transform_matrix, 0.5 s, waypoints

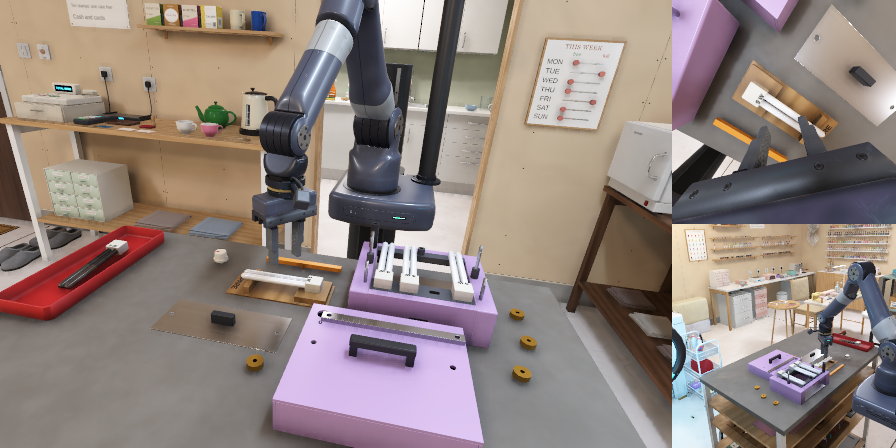R 484 -116 953, 0 0 -100, 80 -60 -1, 42. Base. Camera 1094 84 1290, -91 -16 -39, -20 98 6
matrix: 0.597 0.802 -0.004 0.484 0.802 -0.597 0.004 -0.116 0.001 -0.006 -1.000 0.953; gripper: 0.042
base: 0.000 0.000 0.000

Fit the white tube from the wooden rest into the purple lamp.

matrix: -0.003 1.000 -0.006 0.486 1.000 0.003 -0.004 -0.056 -0.004 -0.006 -1.000 0.955
